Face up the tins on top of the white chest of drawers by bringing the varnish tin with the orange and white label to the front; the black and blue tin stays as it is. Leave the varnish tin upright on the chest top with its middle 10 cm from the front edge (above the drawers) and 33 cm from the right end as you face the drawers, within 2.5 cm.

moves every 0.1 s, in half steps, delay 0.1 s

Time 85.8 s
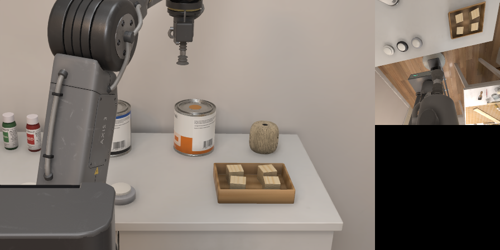C523 R496585526500600500600500505040e466549445

hold
B502500494
B506500480
B512500462
B517500448
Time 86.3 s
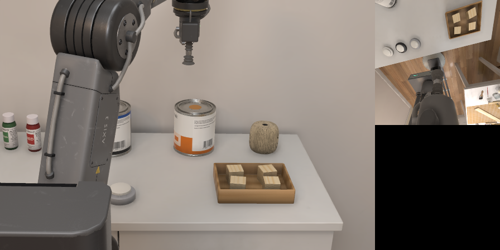C523 R501585526500600500600500501040e466549446

B519501443
B517502447
B513502458
B507501475
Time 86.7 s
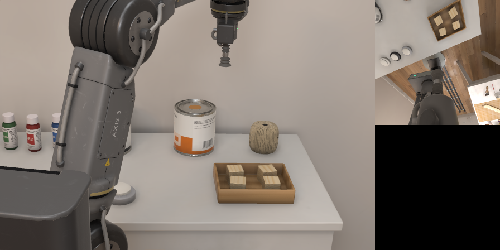C523 R519585525500600500599500484040e472549451

hold
hold
hold
hold
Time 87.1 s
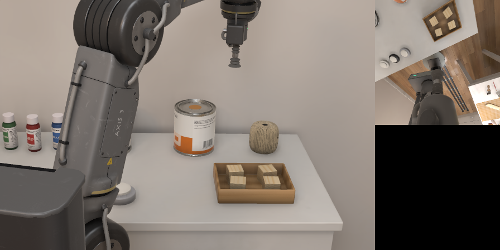C523 R521585524500600500598500482040e473549452

hold
R496504518
R491510541502500499500
R486518562
R479522573504500499500
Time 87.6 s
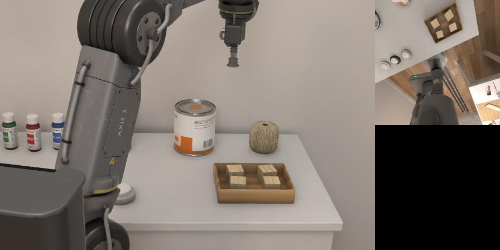C523 R521586528500600500598500482040e475550455

R477530586504500499500
R477534591504500499500
R478540593506500498500
R475542592506500498500
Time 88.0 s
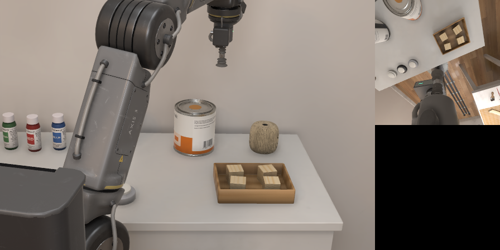C523 R516592547501600503598500482040e479555467

R476546589506500500500
R476550589506500500500
R477554585504500499500
R478558582504500499500
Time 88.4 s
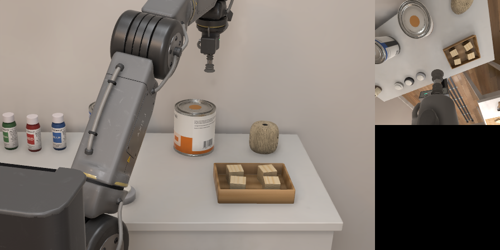C523 R511602567502600507598500482040e482564481

R480562581506500498500
R482564576506500498500
R487564564
R490560550502500499500
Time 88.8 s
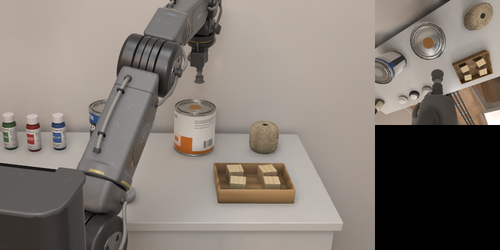C523 R506616585503600509598499482040e482579496

R494550538
R499540528
R502530516
R501520510
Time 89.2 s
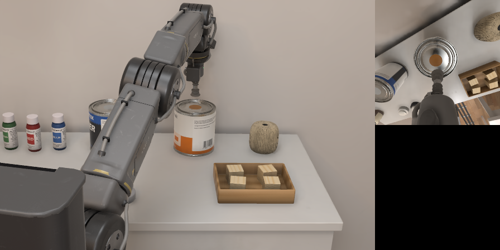C523 R505627594503599510598499482040e481592505

hold
hold
hold
R500500500
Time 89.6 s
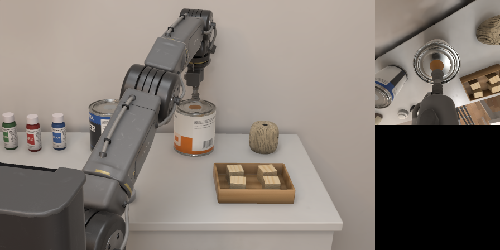C523 R505630595503599510598499482040e481594506

R500502500500500500460
R500504500
R500508500
R498512501
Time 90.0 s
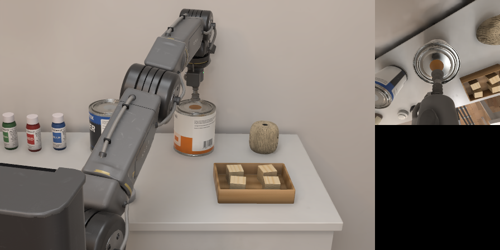C523 R505630595503599510598499482040e481594506

R498512501
R501512502
R500512500
R500512500
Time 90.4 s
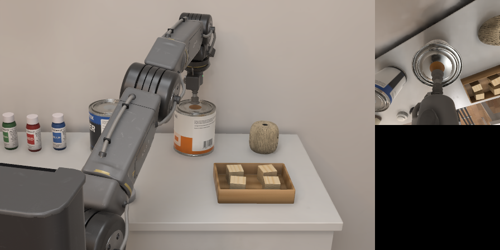C523 R505633595503599510598499482000e481594506

R500510500
R500512500
R500510500
R500500500
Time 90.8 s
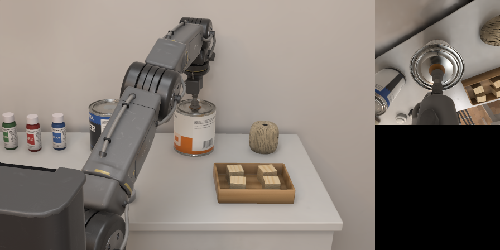C523 R505635595503599510598499482000e481593506

hold
R500498500
hold
hold
hold
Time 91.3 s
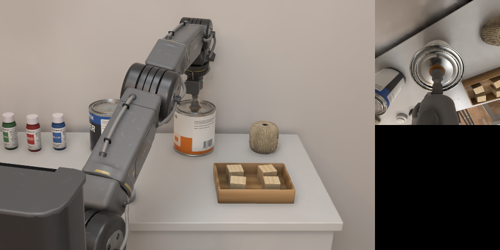C523 R505635595503600510598499481000e482594506

R499488498
R499478496
R497462492
R494452483
R489448462
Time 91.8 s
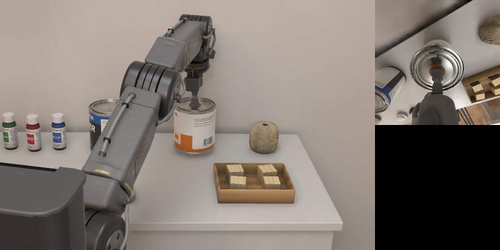C523 R504632594503599510598499482000e481592505

R484458438
R481474416502500499500
R481488405
R484490400
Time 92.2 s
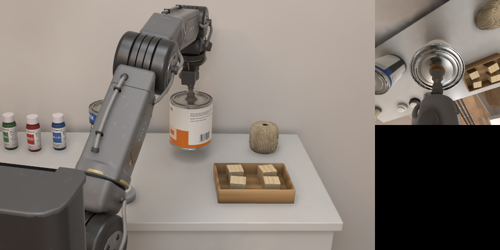C523 R501626582503599511598499481000e480572492

R486492399
R490492400
R495492402
R500492403
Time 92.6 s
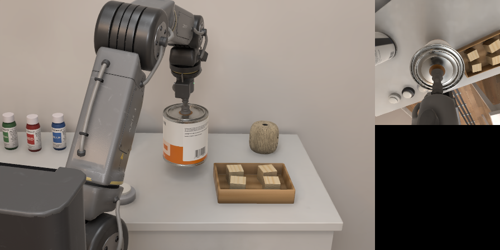C523 R498626560503599511598499481000e475556472

R504492403
R505496413
R507502430
R505510449
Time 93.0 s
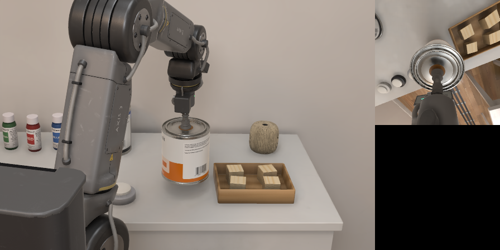C523 R499626539503599511598499482000e469549456

R505516466
R502518482
R501514491
R501506496
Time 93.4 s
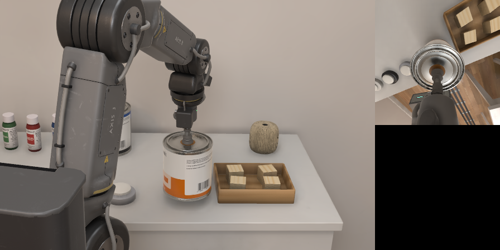C523 R500630531503599511598499481000e467548451

hold
hold
hold
R498502501
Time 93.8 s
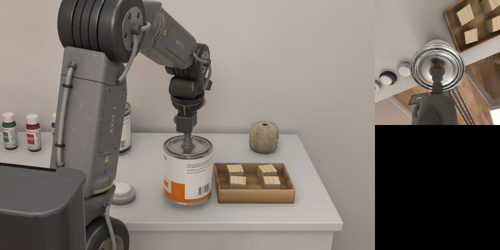C523 R500632531503599510598499482000e468548451

R498510501
R498510501
R500506500
R499502498
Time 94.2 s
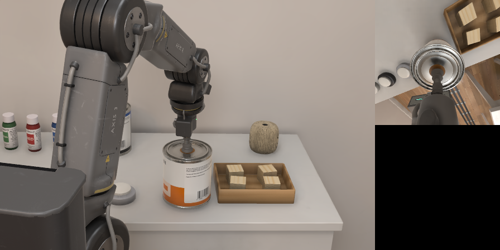C523 R500635531503599510598499482000e468548452

R499502498
hold
hold
hold
R499506498500500500530
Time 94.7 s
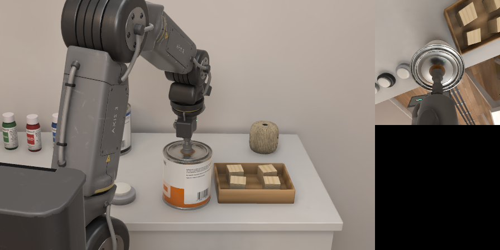C523 R500635531503599510598499482000e469548453

hold
hold
hold
hold
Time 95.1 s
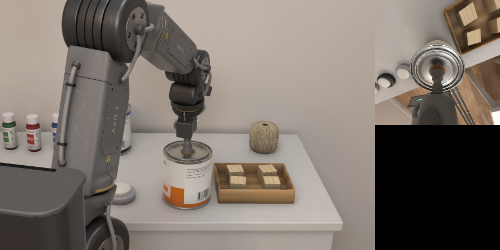C523 R500636531503599510598499482040e469548453

hold
R499496498
R499488498
R499472498
